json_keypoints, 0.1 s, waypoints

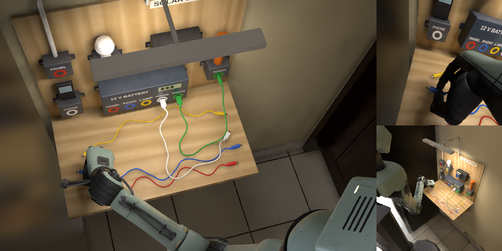R 670 140 967, 20 25 -95, 71 -70 -4, 0, tips 23 42 129, 25 66 131, 8 54 76, -14 51 67. Base. Camera 134 317 2405, 29 -32 -90, -64 -76 7
{"arm": {"points": [646.1, 109.7, 1080.1, 662.8, 147.2, 966.9, 677.1, 133.2, 966.1], "thumb": [22.9, 41.7, 128.9], "index": [25.4, 66.1, 131.1], "middle": [8.0, 53.5, 76.4], "ring": [-13.6, 51.0, 67.3]}, "base": [0.0, 0.0, 0.000]}

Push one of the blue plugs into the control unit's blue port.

{"arm": {"points": [654.4, 96.0, 1099.5, 670.4, 132.0, 985.7, 684.8, 118.2, 985.1], "thumb": [22.8, 46.3, 127.1], "index": [25.8, 62.0, 127.8], "ring": [-13.5, 51.0, 67.2]}, "base": [0.0, 0.0, 0.001]}
